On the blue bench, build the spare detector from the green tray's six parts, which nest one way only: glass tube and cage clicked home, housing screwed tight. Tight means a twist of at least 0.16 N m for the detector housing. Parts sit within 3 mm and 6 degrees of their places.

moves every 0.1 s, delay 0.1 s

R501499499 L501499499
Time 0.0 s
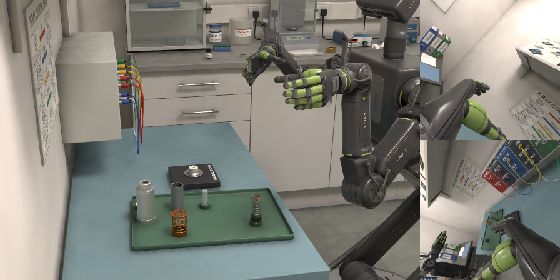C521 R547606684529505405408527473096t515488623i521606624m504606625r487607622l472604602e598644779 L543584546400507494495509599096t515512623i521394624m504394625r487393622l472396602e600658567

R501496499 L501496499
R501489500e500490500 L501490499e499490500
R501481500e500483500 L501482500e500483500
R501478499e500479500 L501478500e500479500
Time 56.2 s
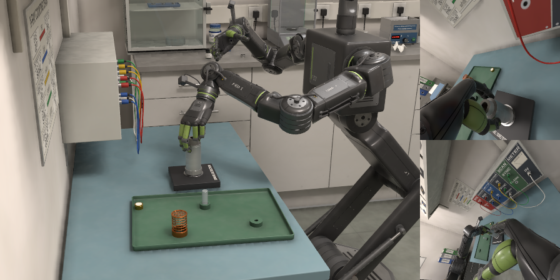C521 R520596729529505405408527473096t515488623i521606624m504606625r487607622l472604602e572633824 L488654632500600499554500584043t515484625i524428626m506425626r490460566l478461560e562621607

L502500500500533499500t501480497i499508498m500511497r500500498l501500498
L503499500500543499500t502470493i498512497m500515496r500500497
L503499500501550500500t502467491i498515496m500516495l501500497e527498470
L503500500501552500500i498516496r500500497
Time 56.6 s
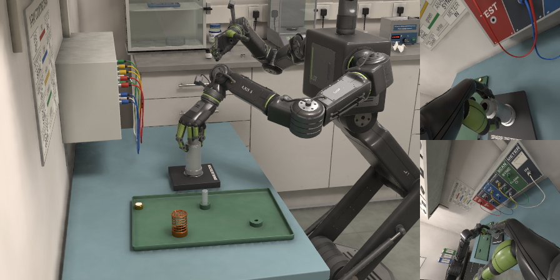C521 R520596729529505405408527473096t515488623i521606624m504606625r487607622l472604602e572634824 L489654633501600499590500543039t516482625i524429626m506427625r490460564l479461558e572621595

L503500499500552500500t501469491r500500497l500500497
L503499499500550500500r500500497e513494487
L502499498501547500500r500500497l500500498
L502499498501546499500r500500497l500499498
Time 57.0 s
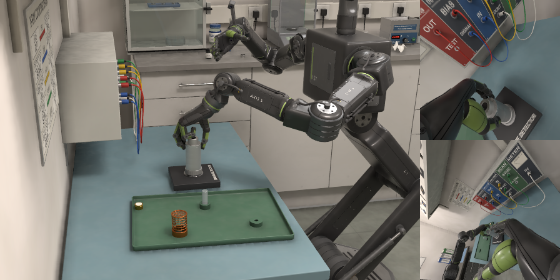C521 R520596729529505405408527473096t515488623i521606624m504606625r487607622l472604602e572634824 L489654633500600499595499468038t517481625i524429626m506427625r490460561l479460555e577619590

L502499498500546499500
L501499497500547500500t500469491r500499498l500499498
L501499497500549500500
L501499497500547500500
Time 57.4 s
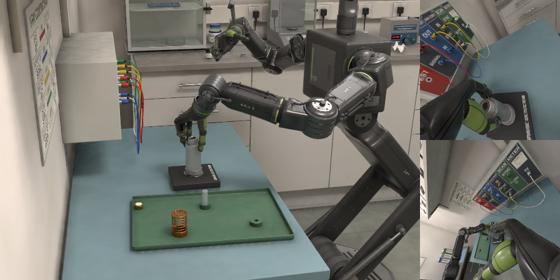C521 R520596729529505405408527473096t515488623i521606624m504606625r487607622l472604602e572633824 L490654633500600500551500414039t517481625i524429626m507427625r490459558l478459553e569618597

L501499497500538499500t499469491r500499498l500499499
L501499498499526499500e479482525
L501499498499513500500
Lt498469491r499498499
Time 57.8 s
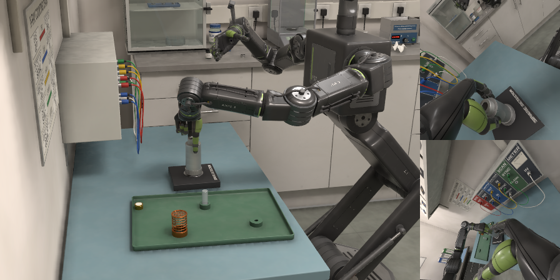C521 R520596729529505405408527473096t515488623i521606624m504606625r487607622l472604602e572633824 L490654632500600500503500400039t517481625i524429626m507427625r490458556l478458551e560612607

hold
hold
L501499499500500500500
hold
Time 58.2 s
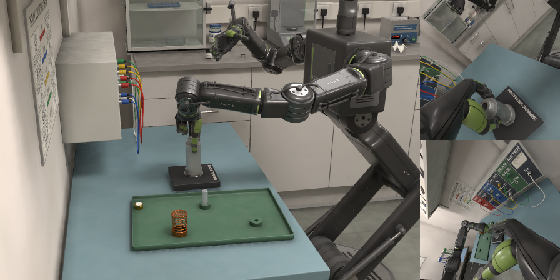C521 R520596729529505405408527473096t515488623i521606624m504606625r487607622l472604602e572633824 L490654632500600501502501400038t516481625i524429626m507427625r490457556l478458551e560612607

hold
hold
L501499499500500500500
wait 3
L500499499499498500500t499475493i498513496m499513496
L500499499499494500500t499490498i499505499m500505499
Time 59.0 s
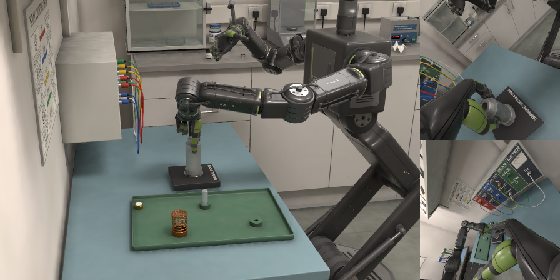C521 R520596729529505405408527473096t515488623i521606624m504606625r487607622l472604602e572634824 L490654632500600501502501400039t516481625i524429626m507427625r490457556l478458551e560612607

L500499499499485500500t500501500i500499500m500499500
L499499499500475500500t500503500i500497500m500497500
L499499499500464500500t500504500i500495500m500495500
L501499499500456500500t500508500i499488500m500490500r500501502l500500502
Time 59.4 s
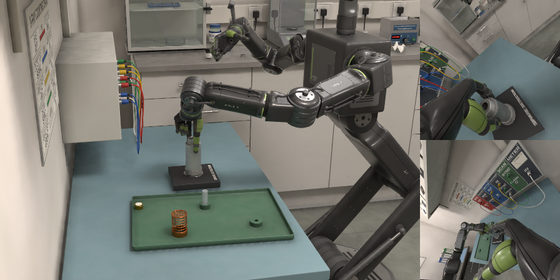C521 R520596729529505405408527473096t515488623i521606624m504606625r487607622l472604602e572634824 L489654632500600500530499405044t516485625i524426626m506424626r490457556l478458551e568616598

L502499500500454501500t500506500m500494500r500502506l501502505e528502473
L501499501501455501500t499503500i500494500r500502504l500501503
L501498502501456501500t499499500i500500499r500501506l501502505e513504490
L500499501501456501500i500502500r500501505l501501504
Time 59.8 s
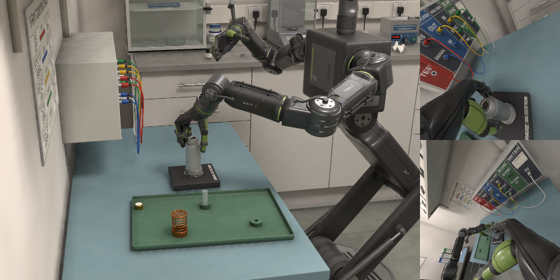C521 R520596729529505405408527473096t515488623i521606624m504606625r487607622l472604602e572634824 L489654632501600499584499446059t515490625i524416626m506417626r490459560l478460555e577617590

L499499500501454501500i500501500r500501505l501501503
L500499499500453500500r500500502l500500502
L500499500500453500500r500500501l500500501
L499499500500452500500
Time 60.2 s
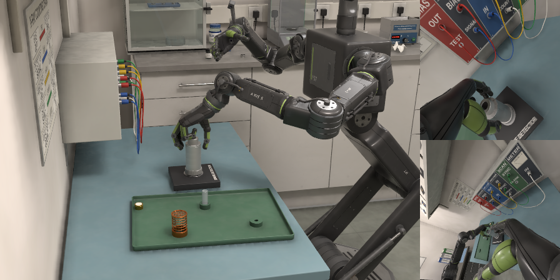C521 R520596729529505405408527473096t515488623i521606624m504606625r487607622l472604602e572634824 L489654633500600500599500512057t515489625i524418625m506417626r490460565l479461559e574618592

L499499499500451500500e473496526
L500499499500452500500
L501498499500458500500
L501499499499467500500
